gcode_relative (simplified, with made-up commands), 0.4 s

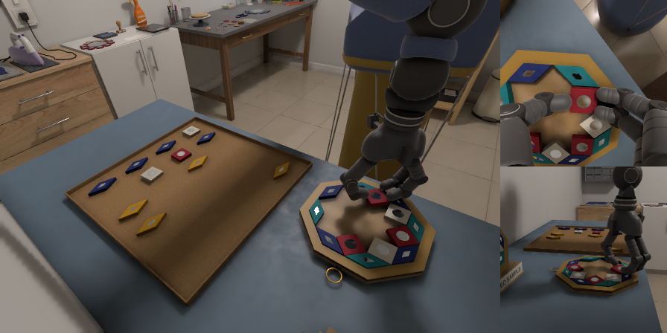R 629 9 28, 1 0 -100, -57 82 -1, 33, tips 0 -28 159, 15 28 160, -15 27 160. Camera 1103 -26 461, -67 -38 -64, -46 89 -5

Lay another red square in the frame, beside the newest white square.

G91 G1 X-2.5 Y1.9 Z-2.4 A0.0 B0.0 C0.0 S18.7
